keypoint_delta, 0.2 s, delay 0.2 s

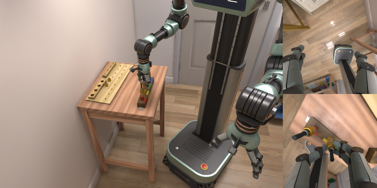R -26 740 973, -2 100 3, -47 -4 88, 11, tips 0 -14 145, 12 15 146, -12 12 146. L 256 597 374, 0 100 0, -72 0 69, 126, tips 0 75 145, 12 -74 147, -12 -74 147. Base. Camera 850, -4 65 76, 100 6 0

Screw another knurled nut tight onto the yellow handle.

R494500499487499508530500492t500528484i500475489m500478489 L500500500500500500500500500 B500500500
